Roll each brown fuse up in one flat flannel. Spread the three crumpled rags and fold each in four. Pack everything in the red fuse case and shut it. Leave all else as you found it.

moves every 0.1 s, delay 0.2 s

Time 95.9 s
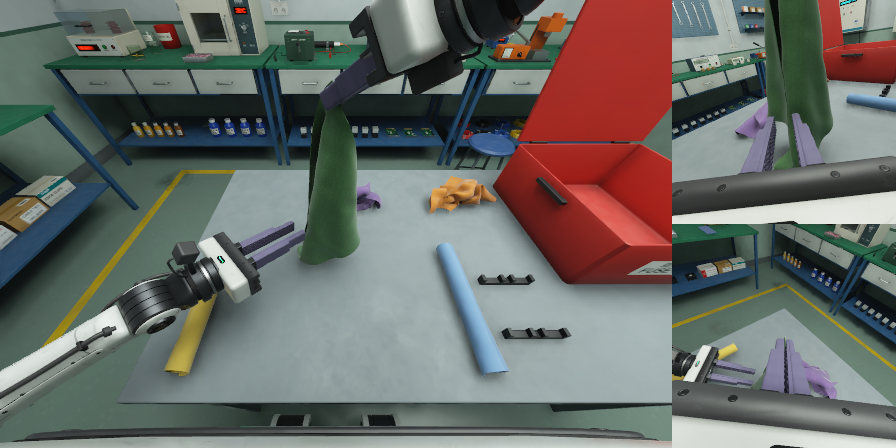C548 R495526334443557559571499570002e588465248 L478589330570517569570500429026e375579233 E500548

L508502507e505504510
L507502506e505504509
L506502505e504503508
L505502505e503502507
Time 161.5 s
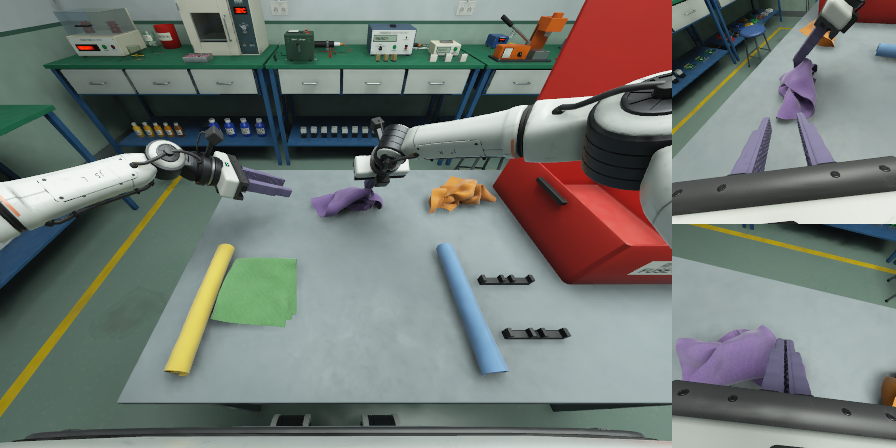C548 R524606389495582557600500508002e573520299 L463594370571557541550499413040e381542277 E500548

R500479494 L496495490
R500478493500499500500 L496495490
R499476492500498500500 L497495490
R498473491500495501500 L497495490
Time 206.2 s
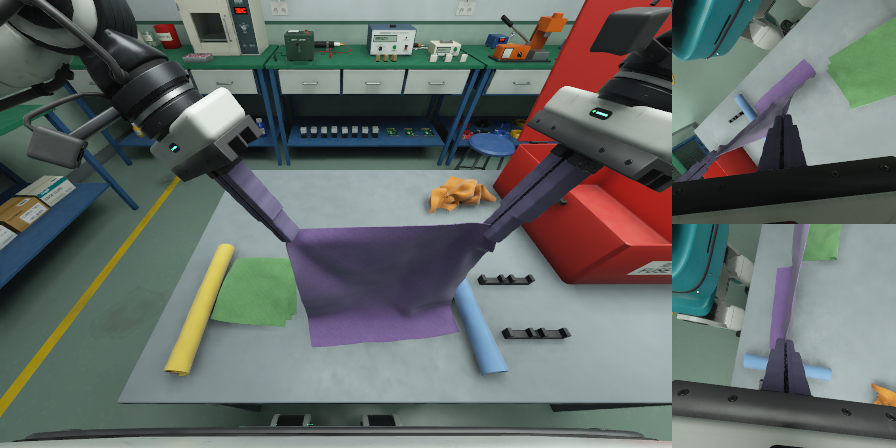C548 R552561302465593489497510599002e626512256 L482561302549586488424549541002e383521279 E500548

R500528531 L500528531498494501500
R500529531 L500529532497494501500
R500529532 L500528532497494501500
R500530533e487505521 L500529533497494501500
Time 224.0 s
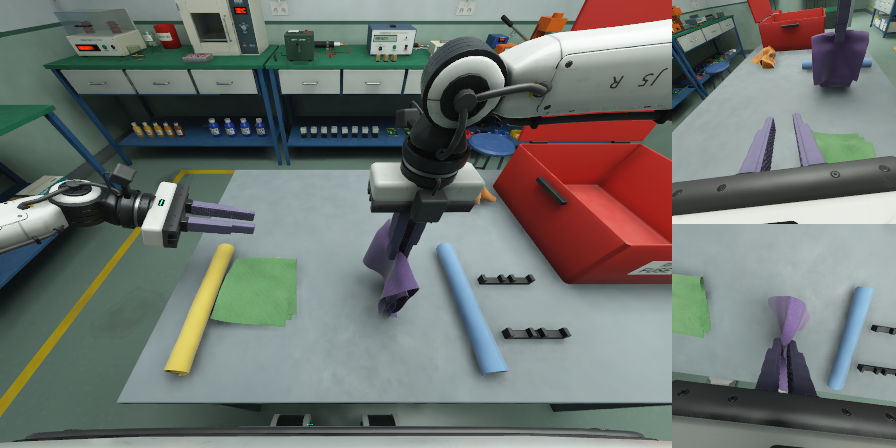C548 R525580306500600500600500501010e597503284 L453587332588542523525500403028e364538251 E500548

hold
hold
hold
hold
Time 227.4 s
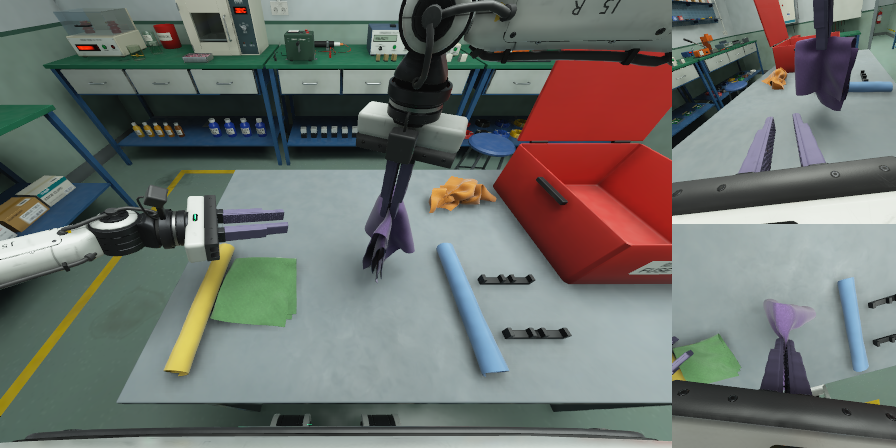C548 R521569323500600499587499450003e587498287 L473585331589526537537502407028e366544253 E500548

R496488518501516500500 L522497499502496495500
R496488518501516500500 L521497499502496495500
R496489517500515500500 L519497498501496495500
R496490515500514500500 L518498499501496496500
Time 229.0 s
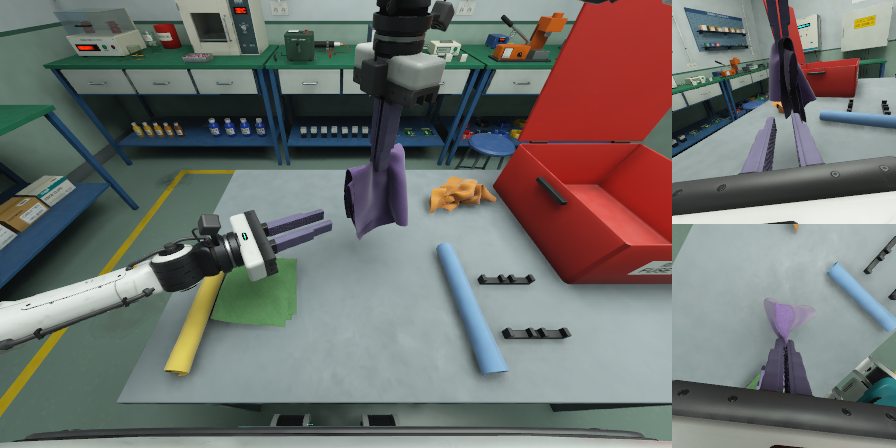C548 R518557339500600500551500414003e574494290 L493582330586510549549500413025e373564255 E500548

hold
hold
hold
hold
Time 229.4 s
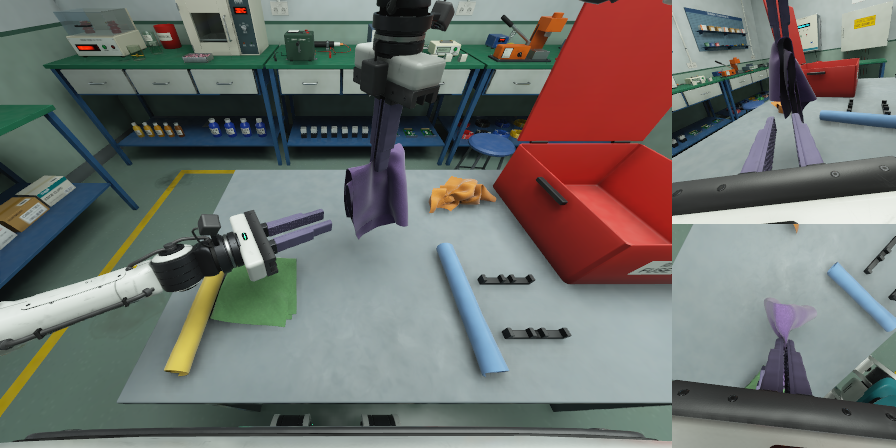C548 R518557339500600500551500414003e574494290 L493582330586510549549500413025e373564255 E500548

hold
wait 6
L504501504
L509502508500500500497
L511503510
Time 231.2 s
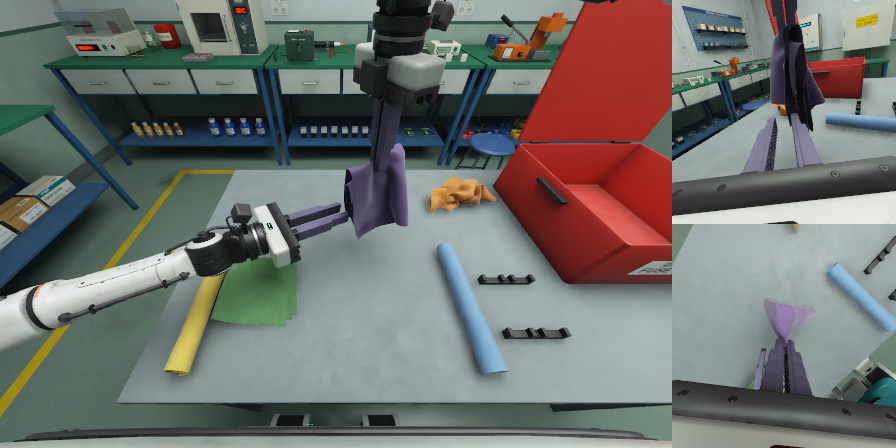C548 R518557339500600500551500414003e574494290 L503584338587510549549500413022e382568266 E500548

L506501503500500500478
L504500500
L503500497
hold
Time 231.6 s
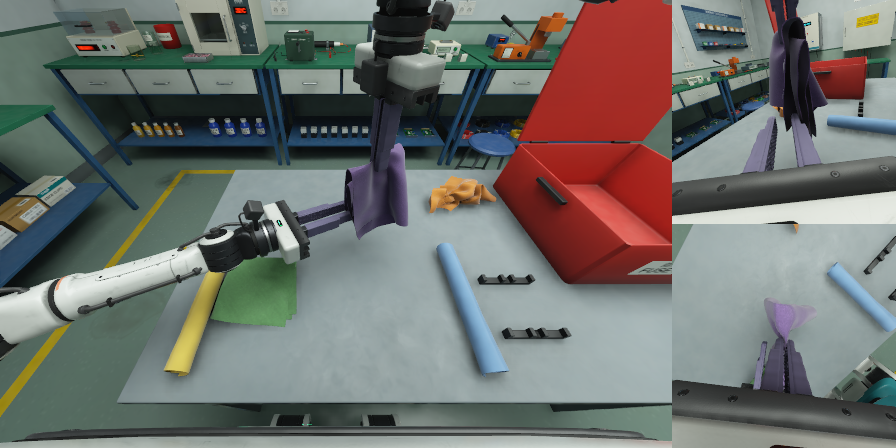C548 R518557339500600500551500414003e574494290 L506585340587510549549500413022e384569268 E500548

hold
hold
hold
hold
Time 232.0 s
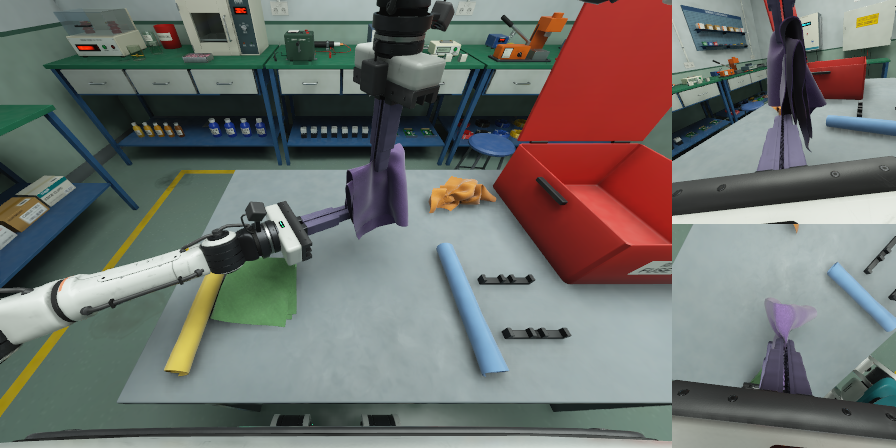C548 R518557339500600500551500414003e574494290 L507585339586510549549500413002e384569268 E500548

hold
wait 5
R504505501500498501500 L501494499499501503500
R509510502500495503500 L499490498497502507500
R513513502500493504500 L498488498495502510500
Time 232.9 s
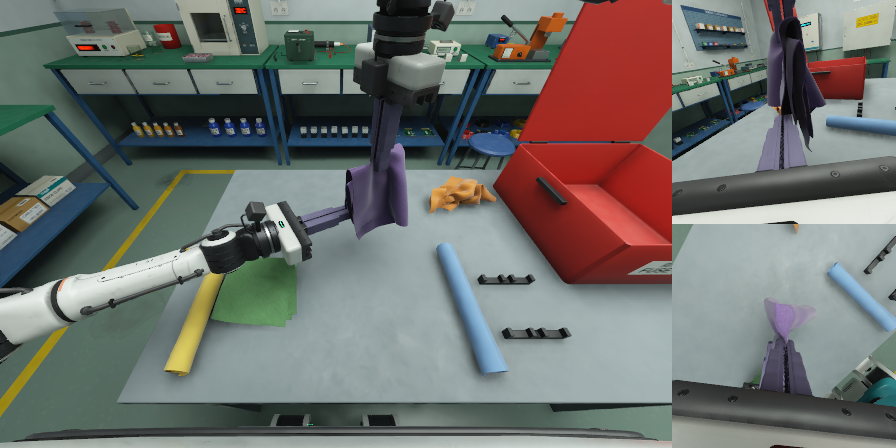C548 R518557339500600500551500414003e575495290 L507585339587511549549500413002e384567269 E500548

R514513501500491504500 L497487498494501511500
R514514501501491504500 L497486498493501512500
R515514502501491504500 L496486498493502511500
R514512502501490503500 L496485499494501510500
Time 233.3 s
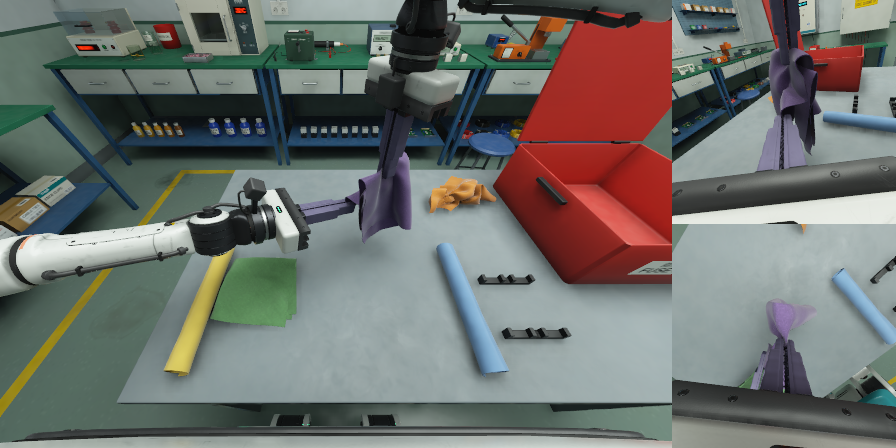C548 R523563340494600500561503421003e584499289 L506579338585526546548500412002e382540279 E500548

R512510501501490502505 L496485499496500509500
R510506500501491501500 L496486500498500506500
R508502500501491501517 L496487501
R506499500501491500500 L497489500
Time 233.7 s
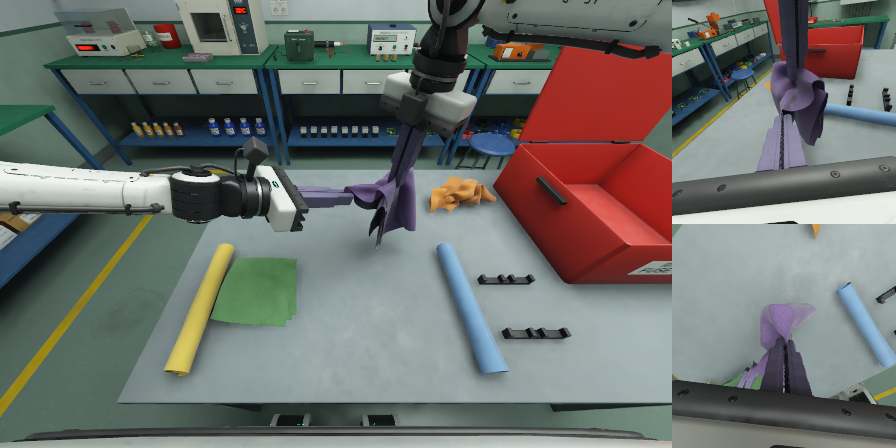C548 R529568340490600500572507431003e590503288 L504572337581541543547500412002e386516281 E500548

R504498500501491500509 L498490499
R505497500501491500500 L498489500
R507497500501490500500 L498489500
R509495500501489502500 L499487500499501501500
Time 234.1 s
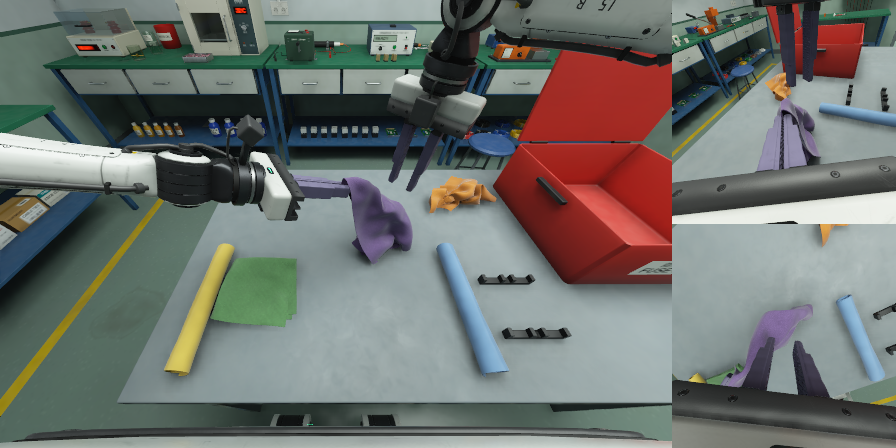C548 R532568341489599500580509441030e592503287 L503567337580542542547500412002e386510279 E500548

R512494499501488504500 L499486500499501502500
R515493499502487506500 L500484499499502504500
R516492499503486508500 L499482499499502505500
R516491499503486510500 L499481500499502506500
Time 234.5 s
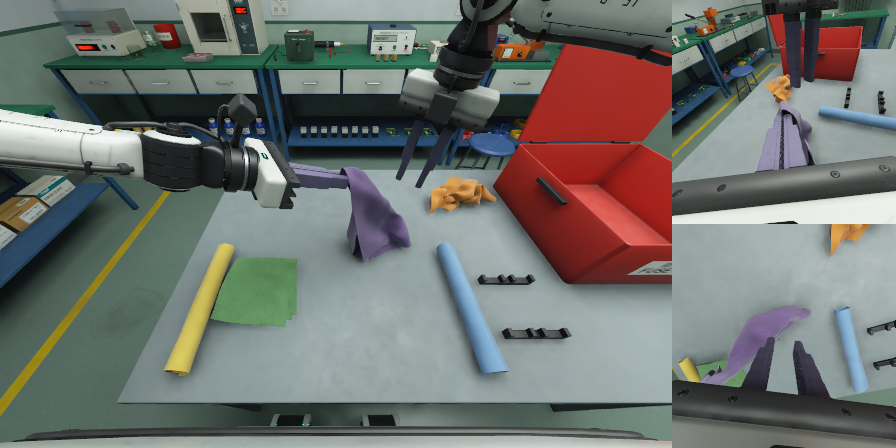C548 R536565340485599500589513457030e598505284 L502562337580544541546500411002e390499276 E500548

R515492498503486510500 L499480500498503506500
R512494498504486510500 L499479500498503507500
R509496498504486510500 L499478500498503508500e527466482
R506498498505486509500 L499478499497504509500e520477486
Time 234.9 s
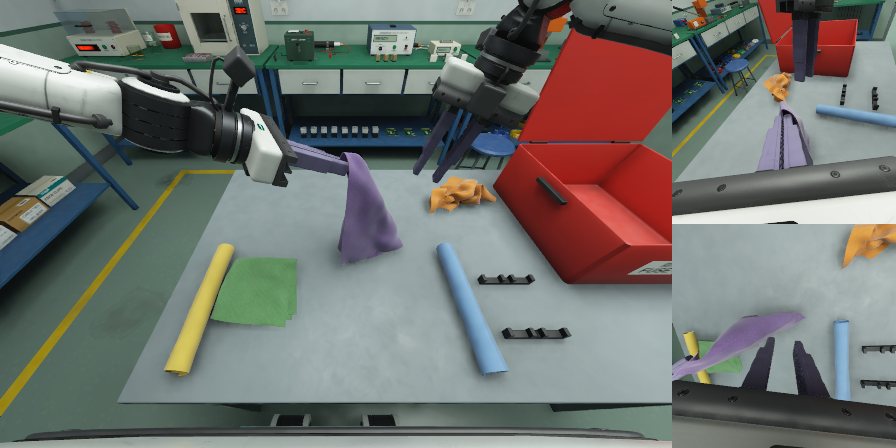C548 R543562340471596501593528478030e608510279 L502553337577551537542502409002e401479269 E500548

R503500499506487508500 L498479499496504509500e517482488
R501501499506487508500 L498479499496503509500e518484489
R500502499507488508500 L499479499497503509500e519486490
R501503498507488509500 L500478499497504509500e520488493
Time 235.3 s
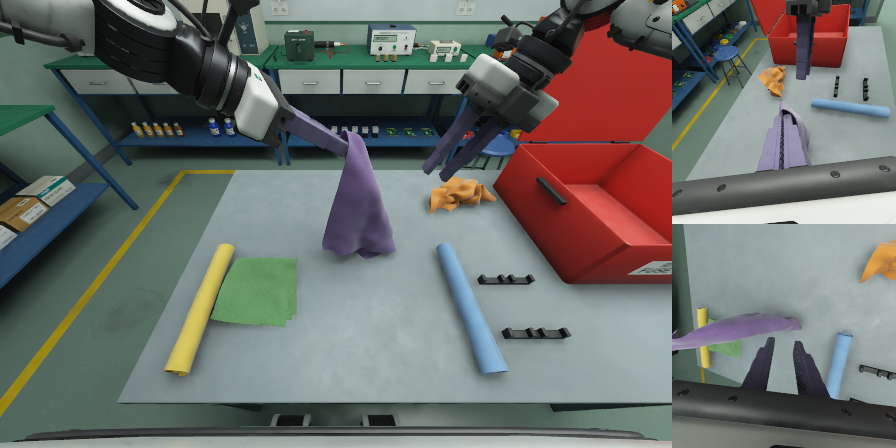C548 R545561339458591501591542500030e613515275 L501543337572563530536503407002e410470263 E500548

R501504497508488509500 L500478499496504509500e518491496
R501505498509488508500 L500480499496503509500e515494499
R500505498510488508500 L499481499497503509500e513497502
R500506497511488509500 L499482499497503508500e511500504
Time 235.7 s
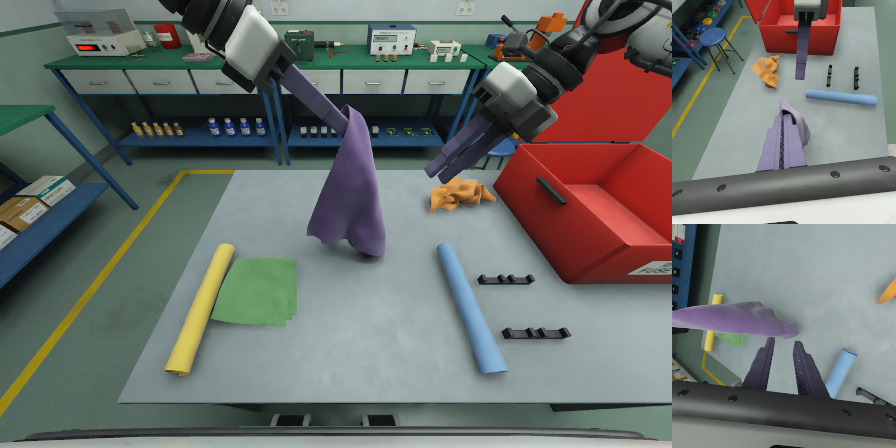C548 R546563338446584503583552523030e618520271 L501534336563574523531502405002e418466261 E500548

R501507498511489509500 L500483499496502507500e510502507
R501507498511490508500 L500485500497502507500e508503509
R500507498512490508500 L500487500497502506500e508503509
R500508497513491508500 L499488500498502505500e507503507
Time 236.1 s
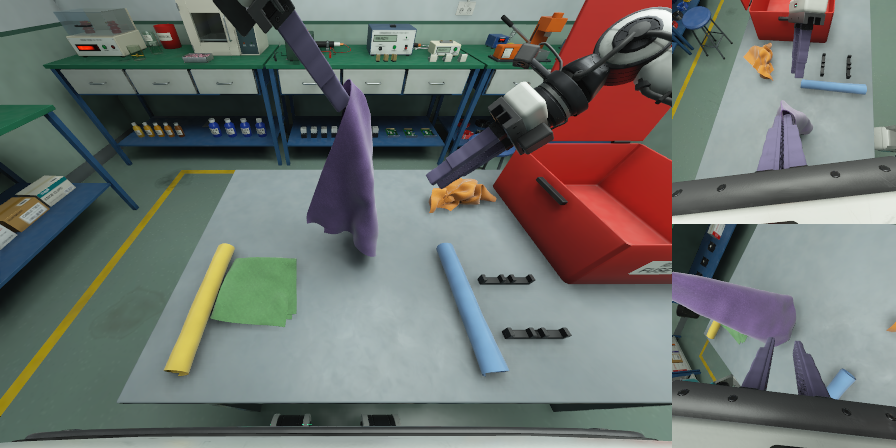C548 R546566337435576506570556545030e623526266 L500526336554582517528501404002e422467263 E500548

R500509497513491508500 L500490500498501504500e506502506
R501508497513492508500 Le503501503
R501509497513492507500 L500499500
R500509498513493507500
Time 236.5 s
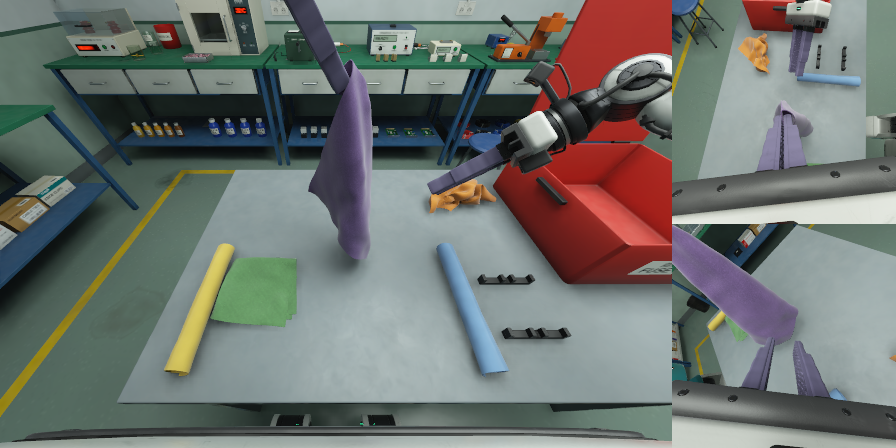C548 R546569336426566510555552565030e626532260 L500521336548587513526500403002e425468266 E500548

R500509498513494507500
R500509497513494507500
R500509497514495506500
R500509497513496506500
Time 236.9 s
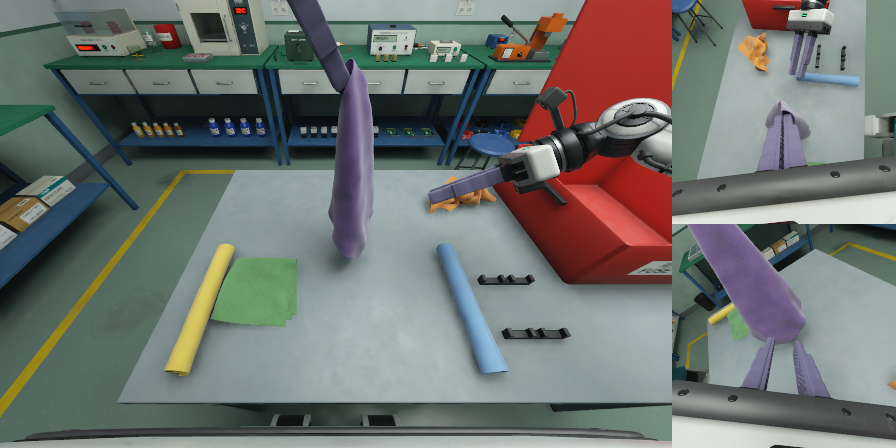C548 R546573335418555514543543580030e629536255 L500521336548587513526500403002e425468266 E500548

R500508497513496506500
R501509498512496505500
R501509498512497504500
R500508498511498504500
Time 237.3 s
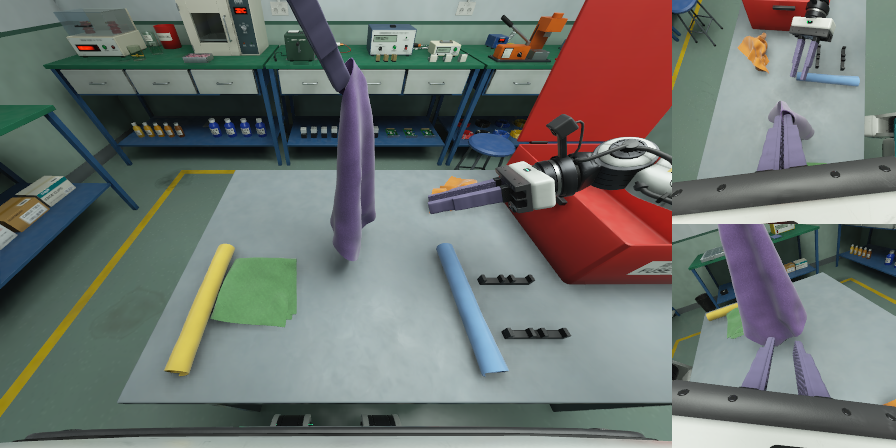C548 R546577333412545519534529590030e630540250 L500521336549586513526500403002e425468266 E500548

R500507498511498504500
R500506498510498504500
R500506499509498504500
R500506499509499503500
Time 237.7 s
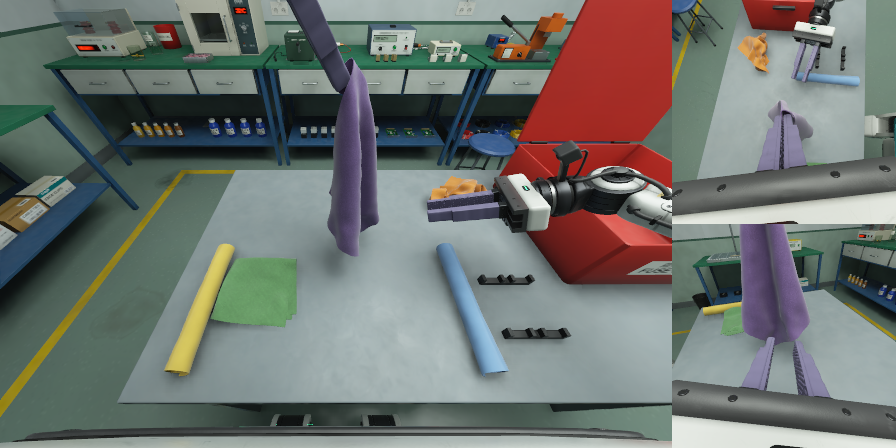C548 R546581333409536522529515595030e631542247 L500521336549586513526500403002e425468266 E500548

R500506498508499503500
R500504498507499502500
R500503499506500502500
R500502499
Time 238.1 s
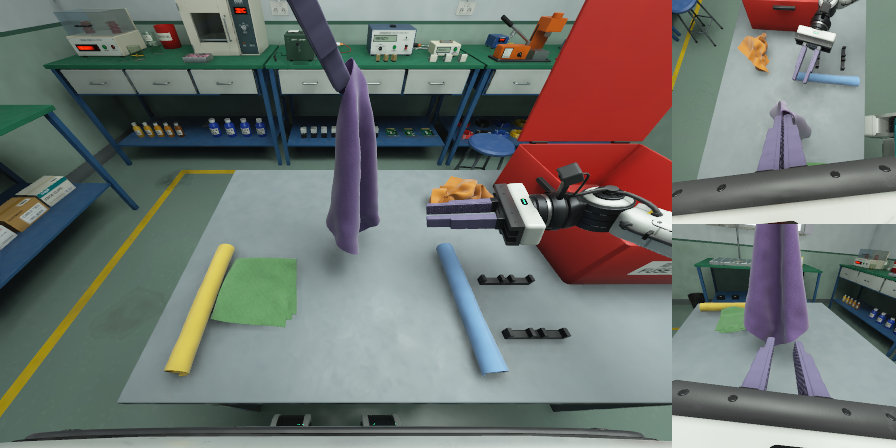C548 R546583332407528525527504596030e631544246 L500521336549586513526500403002e425468266 E500548

hold
hold
hold
hold
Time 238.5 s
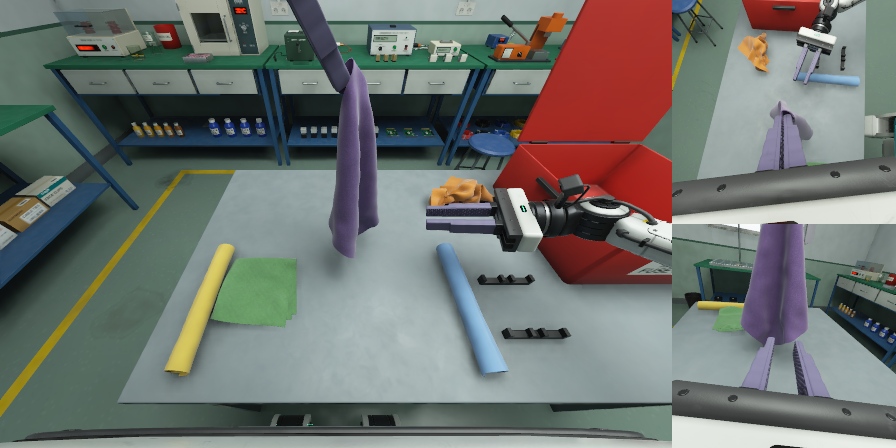C548 R546584332407526526527500596030e631545246 L500521336549587513526500403002e425468266 E500548

hold
hold
hold
hold
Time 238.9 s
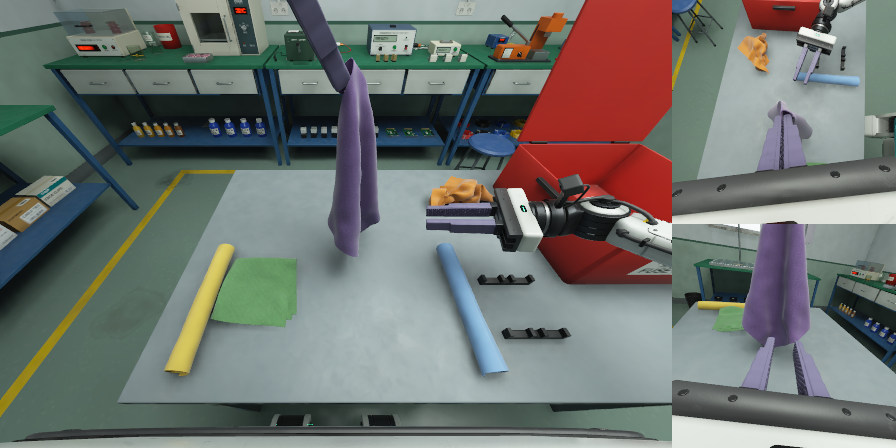C548 R546584332407526526527500596030e631545246 L500521336549587513526500403002e425468266 E500548

hold
hold
hold
hold
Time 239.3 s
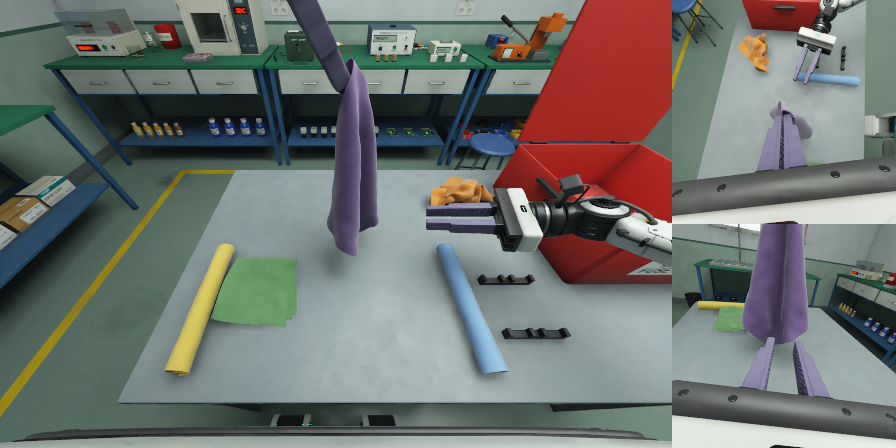C548 R546584332407526526527500596030e631545246 L500521336549587513526500403002e425468266 E500548

hold
hold
hold
hold
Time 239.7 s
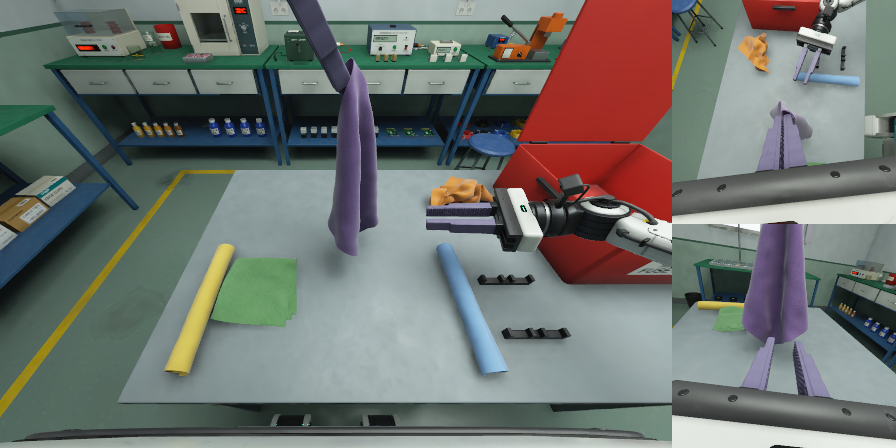C548 R546584332407526526527500596030e631545246 L500521336549587513526500403002e425468266 E500548

hold
hold
hold
hold
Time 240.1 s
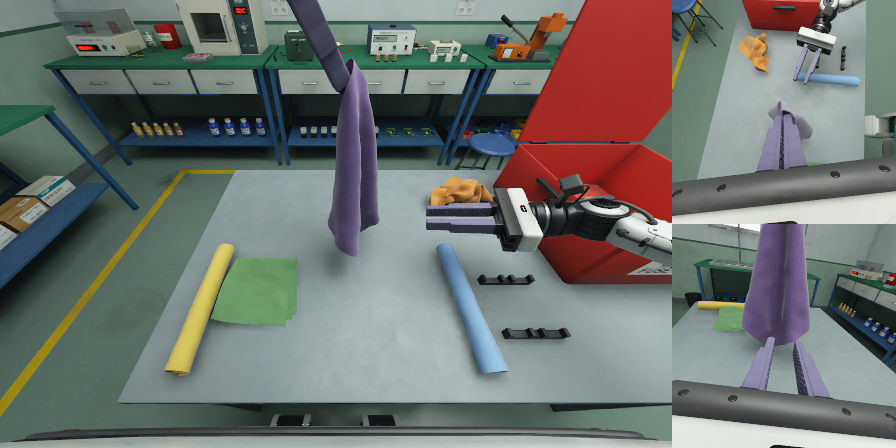C548 R546584332407526526527500596030e631545246 L500521336549587513526500403002e425468266 E500548

hold
hold
hold
hold
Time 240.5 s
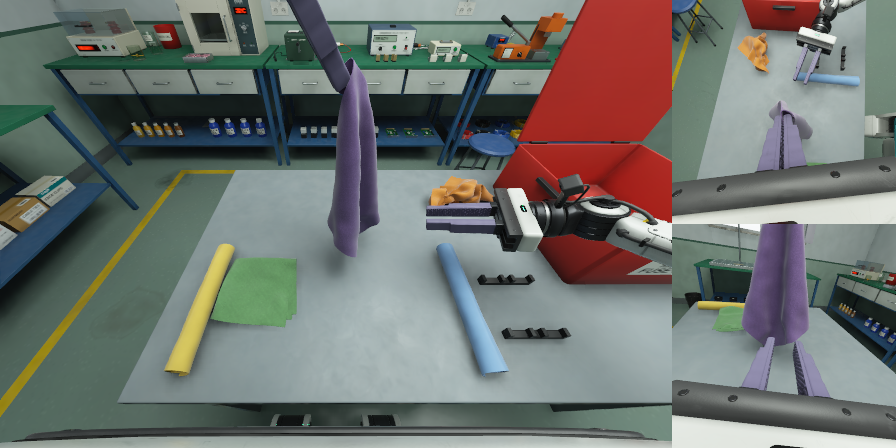C548 R546584332407526526527500596030e631545246 L500521336549587513526500403002e425468266 E500548

hold
hold
hold
hold
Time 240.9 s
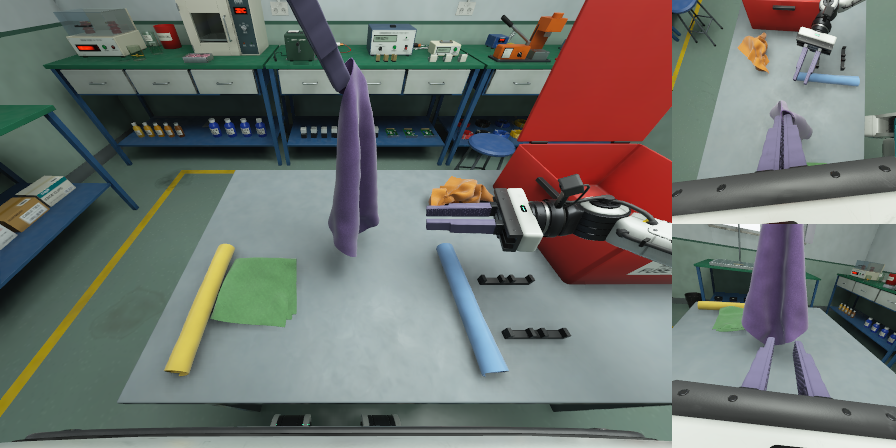C548 R546584332407526526527500596030e631545246 L500521336549587513526500403002e425468266 E500548

hold
hold
hold
hold
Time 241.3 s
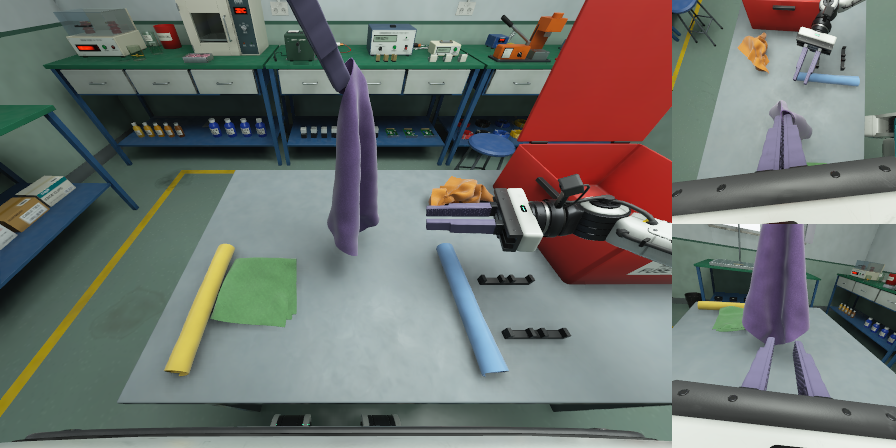C548 R546584332407526526527500596030e631545246 L500521336549587513526500403002e425468266 E500548

hold
L500500500498497500500e498502502
L500500500496493499500e496504504
Re500497502 L500499500495491499500e495504504
L499499500494490499500e496504505
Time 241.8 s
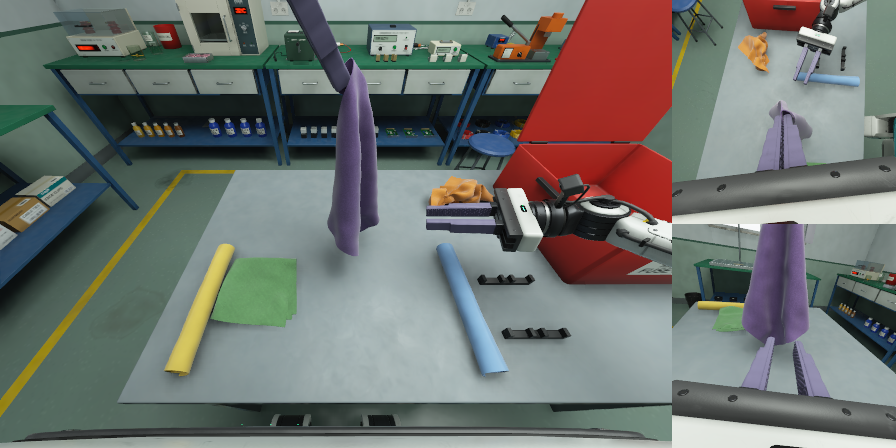C548 R546584332407526526527500596030e631545246 L500521336548587513529498404002e424468266 E500548

L500500500494490499500e496504504
L500500500494489499500e496504504
L500500500494488499500e497504504
R500500500 L500499500493488498500e497504504
